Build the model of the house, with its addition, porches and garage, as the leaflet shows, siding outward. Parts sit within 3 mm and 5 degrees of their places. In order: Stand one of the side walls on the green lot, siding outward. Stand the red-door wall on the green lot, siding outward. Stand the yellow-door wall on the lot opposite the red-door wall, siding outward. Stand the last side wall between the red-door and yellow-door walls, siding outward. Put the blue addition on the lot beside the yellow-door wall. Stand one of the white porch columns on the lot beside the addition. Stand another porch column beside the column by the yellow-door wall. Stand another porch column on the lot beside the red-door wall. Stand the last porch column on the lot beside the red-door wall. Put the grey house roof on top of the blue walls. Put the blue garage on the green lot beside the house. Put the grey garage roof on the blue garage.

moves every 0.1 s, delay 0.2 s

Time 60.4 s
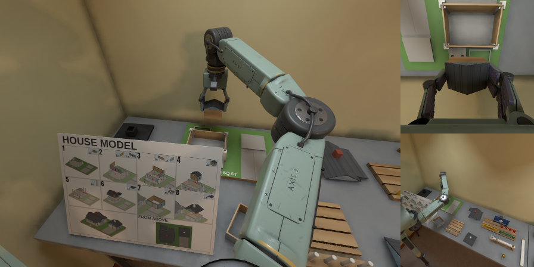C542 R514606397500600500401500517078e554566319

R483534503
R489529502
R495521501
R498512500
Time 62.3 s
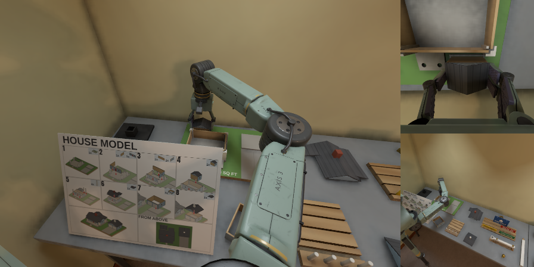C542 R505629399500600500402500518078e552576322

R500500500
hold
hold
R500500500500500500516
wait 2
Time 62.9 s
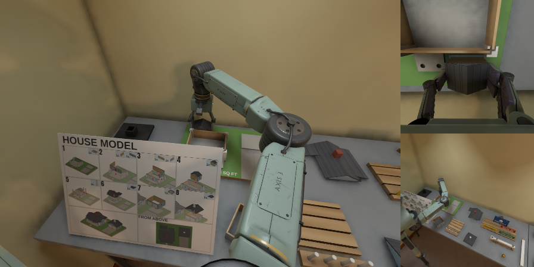C542 R505630399500600500402500518078e552577322

hold
hold
hold
hold
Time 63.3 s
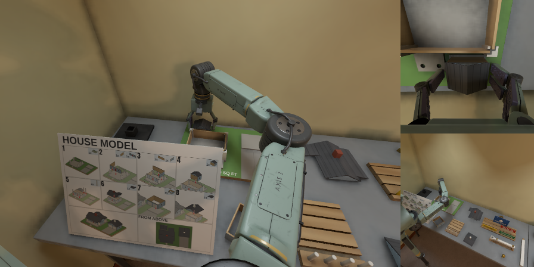C542 R505630399500600500402500518094e552577322

hold
R500493500
R500485500
R501474499500501500500
R504469495500502500460
R514470482500506500460
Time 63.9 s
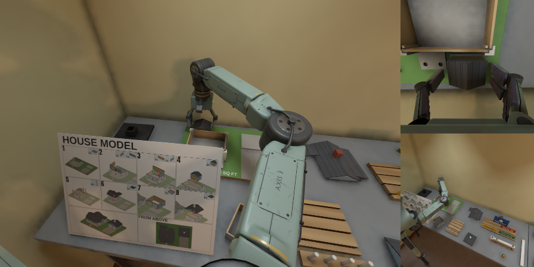C542 R505624399500600500402500518094e552574322

R526478468500510500460
R535487457500514500460
R539493450499517500460
R540497448499518500460
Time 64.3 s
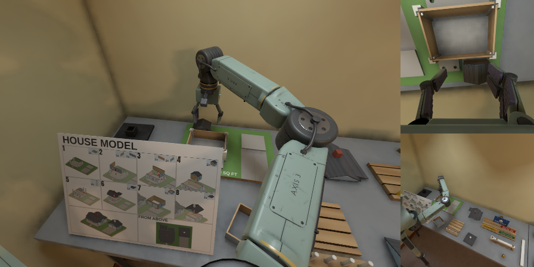C542 R512615390500600501404500528080e559569317

R542499446499518501460
R542500445499518501466
R540501445499517500500
R537501445499517500500e531505445
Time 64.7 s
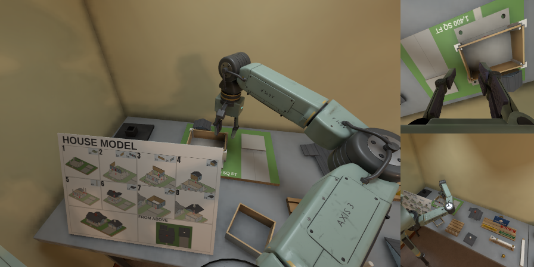C542 R531613365500600501416499554040e584568292

R536500444499518500500e526495439
R535500443498518501500e520485433
R533501441498518500500e516488430
R532501440499518500500e512498429
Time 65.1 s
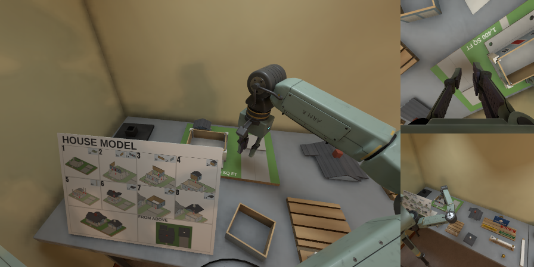C542 R547613342500600501432499574024e595566266

R529501441499517500500e507503429
R528500439499517501500
R526501437499518501500
R526501437499518500500
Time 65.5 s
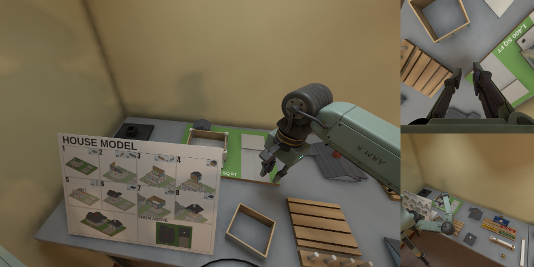C542 R557614320500600501450499587024e598565243

R525502438499517500500e480507426
R523503442499516500500e470493427
R521506447499515500500e467495434
R517511456499513500500e471504449
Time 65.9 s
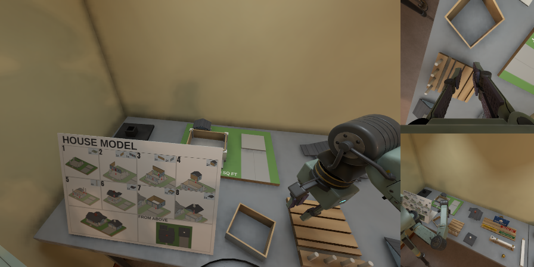C542 R569614291500600501475499597024e589568204

R514515466499510500500
R508515480499506500500
R503512492
R501507498
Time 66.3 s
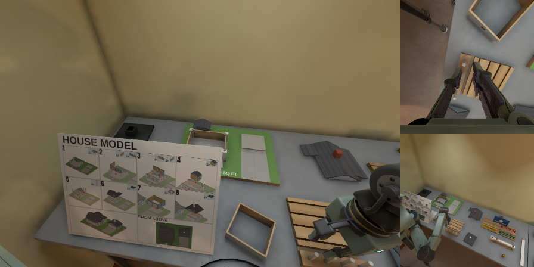C542 R575620277500600500490500599024e580571187

hold
hold
hold
hold
R500505501
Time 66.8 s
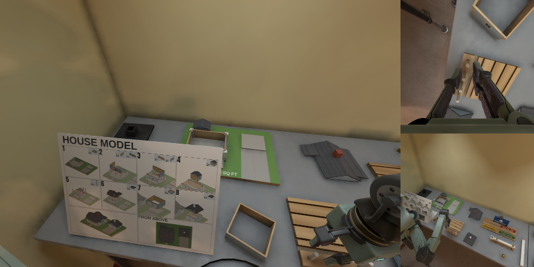C542 R575621276500600500490500600024e579572187

R500510501
R500516501
R500519500500500500476
R500517500
R500511500
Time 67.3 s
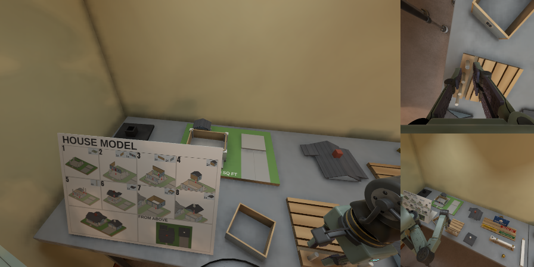C542 R575625276500600500490500600024e580574187

R500505500
hold
hold
hold
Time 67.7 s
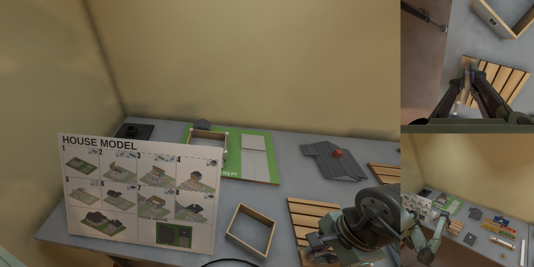C542 R575630276500600500490500600009e580576187

hold
R500494500
R500486502
R497478510500501500500
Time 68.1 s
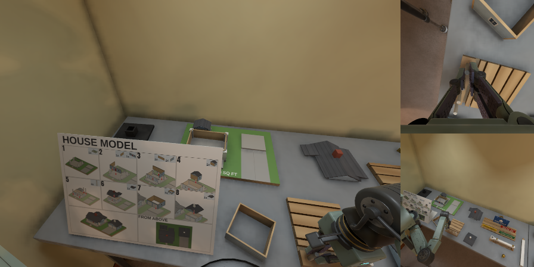C542 R575630276500600500490500600009e580576187

R494474522
R489476540500502500500
R485479554500504500500
R483483563500504500500
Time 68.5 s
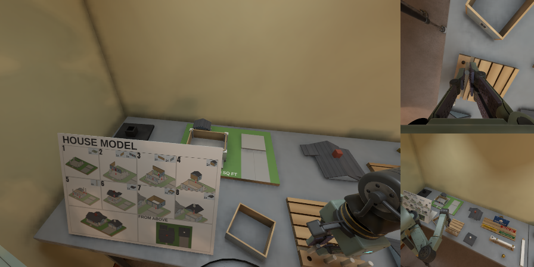C542 R574622281500600500491500600008e583571192

R482487564501504500500
R481490565501504500500
R480491564501504500500
R478491563501504500500
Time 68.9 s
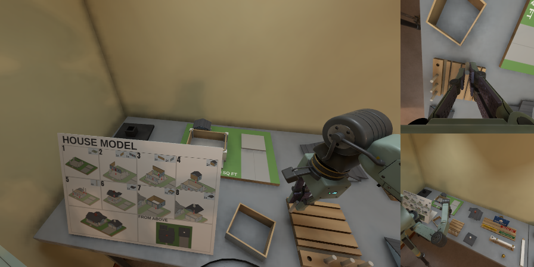C542 R567615305500600499497501600008e594560220

R476491562502504500500
R474490562502504500500
R472490562501505500500e487498567
R471491560501505500500e484506566
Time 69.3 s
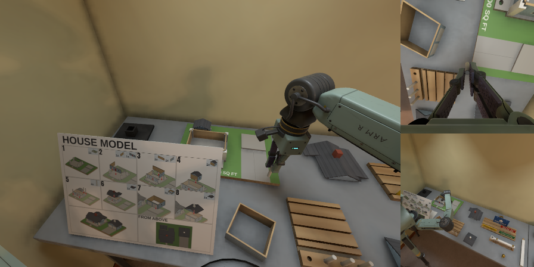C542 R557610335500600500503500600008e593553257

R469492559501504500500e478504563
R467491558501504500500e471499560
R465492558501504499500
R465496558501504499500
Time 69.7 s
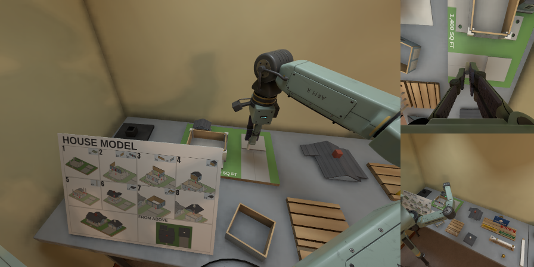C542 R546606357500600499509501600008e587554278

R466503555501504500500
R469517550501504500500
R473531542501503500500
R484538528501502499500
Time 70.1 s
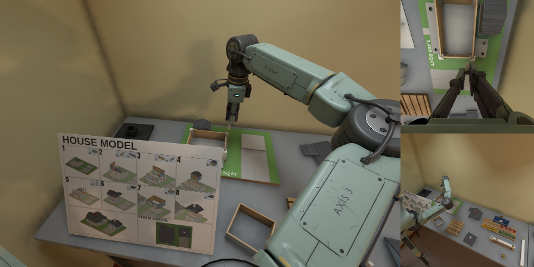C542 R531604381500600499515501599008e571554301

R493538515
R499529505
R501519501
R501509499
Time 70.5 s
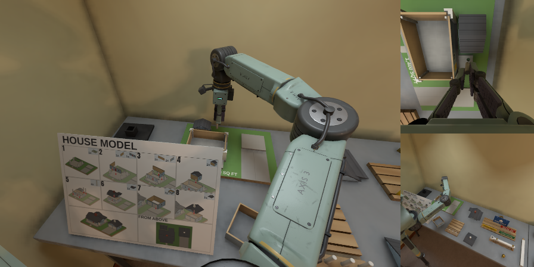C542 R522619394501600500518500598008e562563313

hold
hold
hold
hold
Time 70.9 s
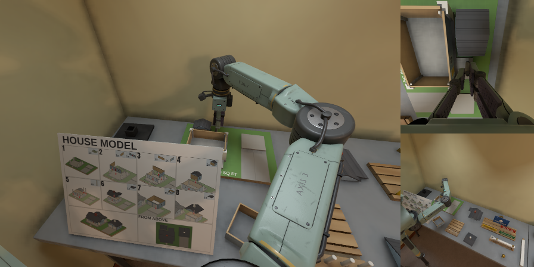C542 R523623394501600500518500598008e562564313

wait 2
R501502501500501501500
R501505502
R501507501
R500508500
R500507500
